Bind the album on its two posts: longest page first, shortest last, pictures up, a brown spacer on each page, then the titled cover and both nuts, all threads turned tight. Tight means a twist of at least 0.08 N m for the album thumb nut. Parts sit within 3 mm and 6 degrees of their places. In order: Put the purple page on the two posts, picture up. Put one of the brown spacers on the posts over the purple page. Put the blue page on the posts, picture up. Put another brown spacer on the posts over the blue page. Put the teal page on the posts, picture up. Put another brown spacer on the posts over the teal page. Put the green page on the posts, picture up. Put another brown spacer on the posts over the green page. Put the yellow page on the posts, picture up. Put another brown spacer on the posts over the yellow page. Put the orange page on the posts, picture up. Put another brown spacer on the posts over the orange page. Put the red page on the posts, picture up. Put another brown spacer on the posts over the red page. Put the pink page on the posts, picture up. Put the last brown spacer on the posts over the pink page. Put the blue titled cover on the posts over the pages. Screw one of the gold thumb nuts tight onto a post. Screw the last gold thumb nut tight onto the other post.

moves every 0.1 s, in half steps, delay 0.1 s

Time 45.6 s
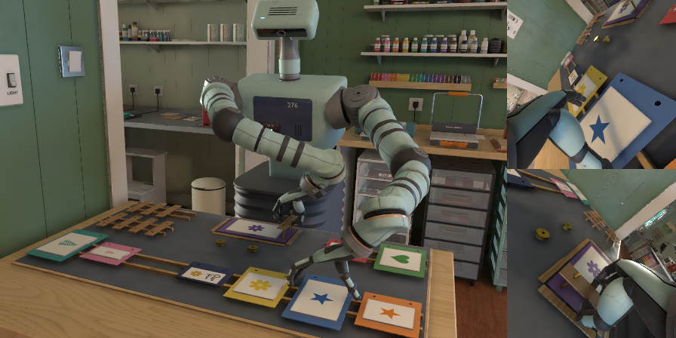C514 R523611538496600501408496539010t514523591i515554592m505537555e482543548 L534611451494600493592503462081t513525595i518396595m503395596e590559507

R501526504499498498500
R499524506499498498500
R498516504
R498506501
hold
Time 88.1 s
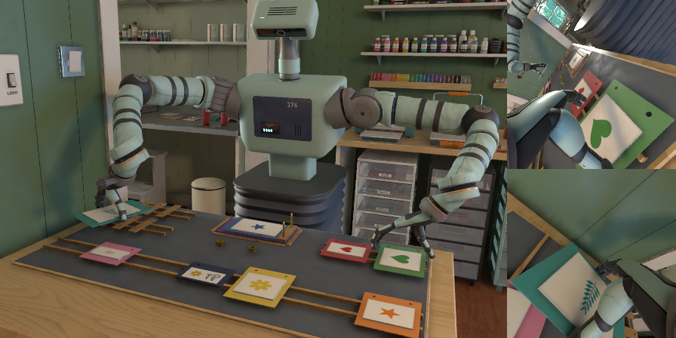C514 R412598523504600507433497574081t513479597i518600598m503600600e416523568 L588611498494600493592503461081t513525594i518396595m503395596e647539546

R568500526500530497500e502516496
R568500526500530497500e499520498
R568498526502530499500e502520496
R568498526502528499500
R569498525499528498500
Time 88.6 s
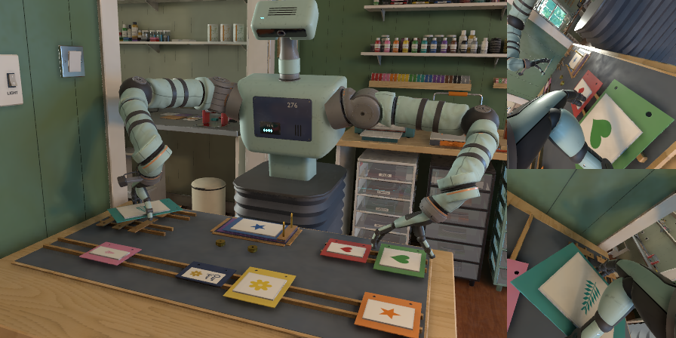C514 R431598530506600507455497589081t513480597i518600598m503600600e416526568 L588611498494600493592503461081t513525594i518396595m503395596e647539546

R569500528499530498500
R568500526500530497500
R568500526502530499500
R568498526502530499500
R568498526500530497500
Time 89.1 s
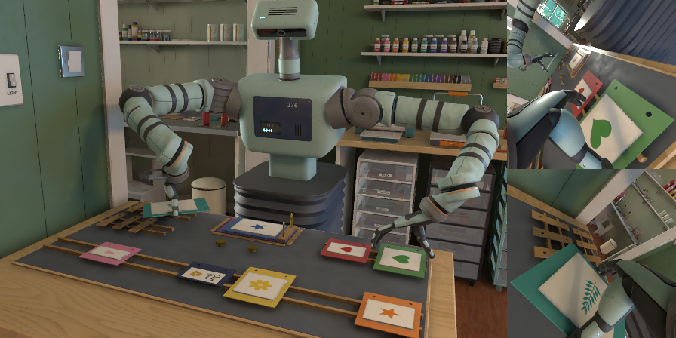C514 R448598535507600504479497598081t513480597i518600598m503600600e416533568 L588611498494600493592503461081t513525594i518396595m503395596e647539546

R568498526499530498500
R566498527500530497500
R566500527500528497500t501502501i499497501
R568500526502528499500
R567502525500528500500e516562505
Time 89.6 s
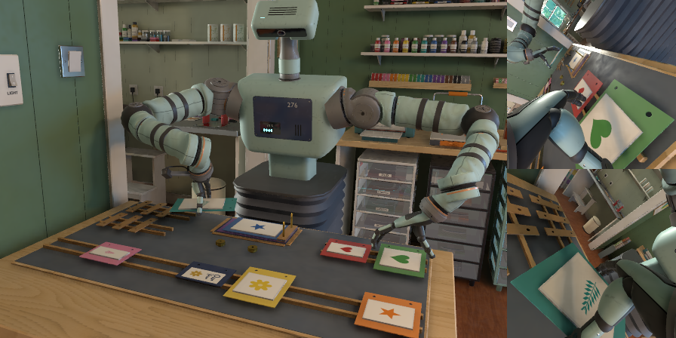C514 R469598543509600502509497600081t513479597i517600597m503600600e417547570 L588611498494600493592503461081t513525594i518396595m503395596e647539546

R565504526500528500500
R561508524500528497500
R554510521499524498500
R542510518499518498500t498502501i500497502
R531510514502514499500
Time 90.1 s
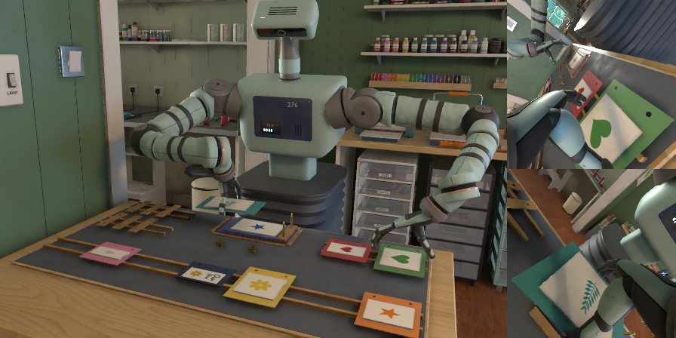C514 R485601548509600500533498594081t514479597i517600597m503600600e422562572 L588611498494600493592503461081t513525594i518396595m503395596e647539546

R519508508500508500500
R506506505499504498500
hold
R500498503
hold
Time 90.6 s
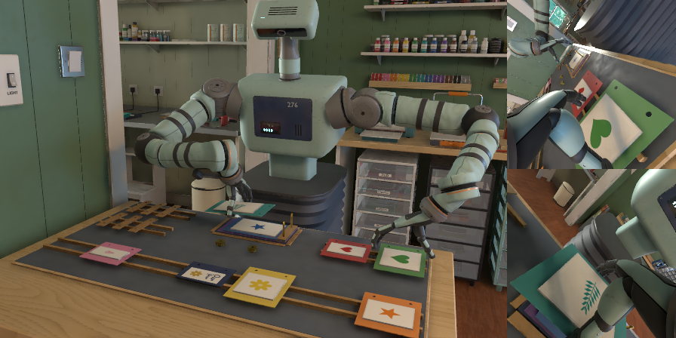C514 R489603549509600499538497592081t512479597i517600598m503600600e423565573 L588611498494600493592503461081t513525594i518396595m503395596e647539546

hold
R506498501501500502500
R514498499
R525498496501500502500t501502501
R532498493501500504500
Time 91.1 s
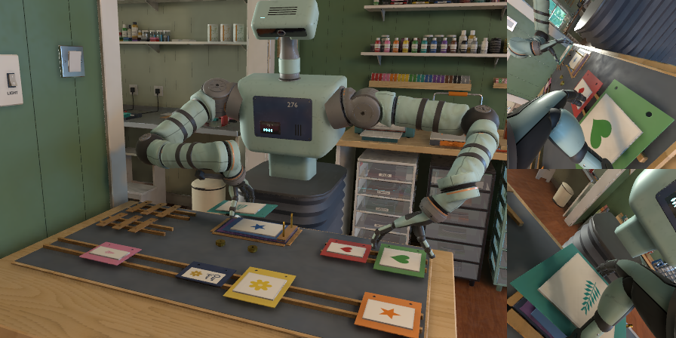C514 R492603549508600500538496592081t512479597i517600598m503600600e426565570 L588611498494600493592503461081t513525594i518396595m503395596e647539546

R536498490501500504500
R538496491502500503500
R538496491
R534498492500500503500
R526498495500500503500
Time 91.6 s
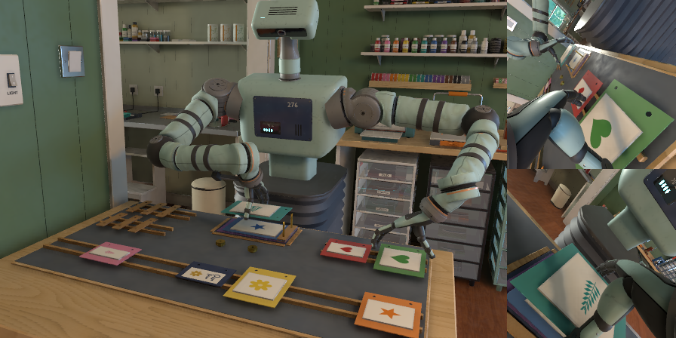C514 R502603546505600502538496592081t513479597i517600598m503600600e436565564 L588611498494600493592503461081t513525594i518396595m503395596e647539546

R518498497501500502500
R507502500
R501504502
R500506503t499502501
R500508503
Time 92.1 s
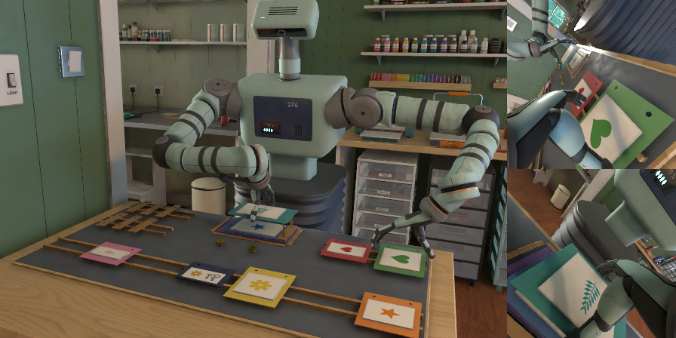C514 R505604545504600503538496592081t513479597i517600598m503600600e438566562 L588611498494600493592503461081t513525594i518396595m503395596e647539546

R500510503
R498510504
R497506502
R498502501
hold
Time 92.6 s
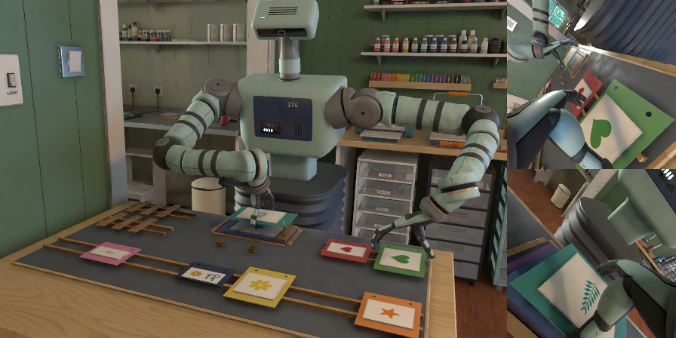C514 R505607545504600503538496592081t513479597i517600598m503600600e438567563 L588611498494600493592503461081t513525594i518396595m503395596e647539546

R500498503
R500498503
hold
R500498503
R498500504
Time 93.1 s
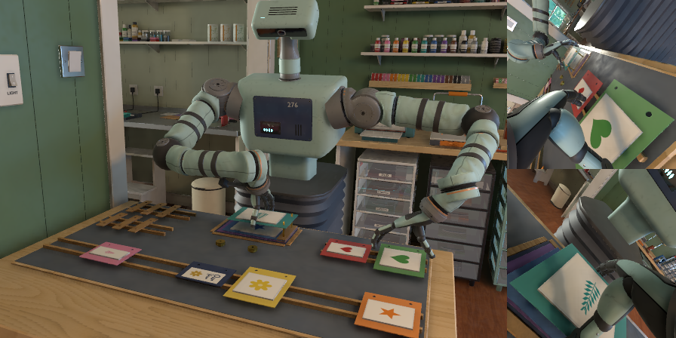C514 R505607545504600503538496592081t513479597i517600598m503600600e439567563 L588611498494600493592503461081t513525594i518396595m503395596e647539546

R500502503
R500502503
R500500503
hold
hold
